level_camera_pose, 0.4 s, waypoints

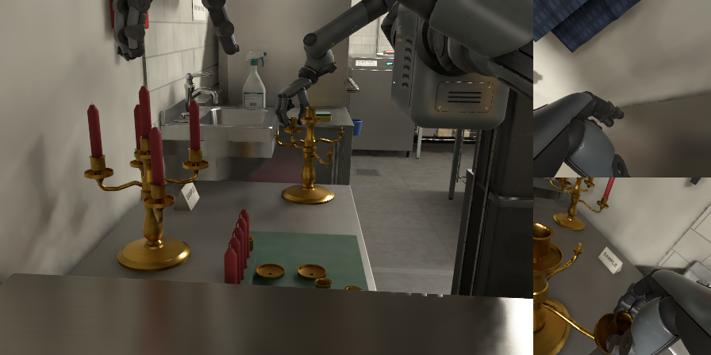R 85 278 1490, 5 99 -14, -94 0 -33, 24, tips 18 27 123, 25 68 124, 6 68 125, -14 43 56. L -93 19 555, 0 100 0, 86 0 51, 96, tips 17 13 122, 29 -106 123, 6 -107 125, -18 -107 121. Base. Camera 1280, 0 30 95, 100 -1 0
R521570622505599486406500467024t500500500i500500500m500500500r500500500 L477505389500600500586500551096t500500500i500500500m500500500r500500500 B500500500

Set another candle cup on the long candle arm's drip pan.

R521569623514599493458500409032t500496500i500504500m500504500
